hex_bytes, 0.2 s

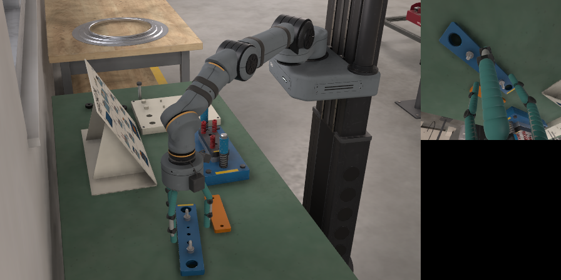R -61 833 1059, 1 100 0, -99 1 -10, 98. Base. Camera 879, 0 48 88, 100 -1 0

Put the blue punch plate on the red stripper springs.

8058038E57F38098003B1800800800
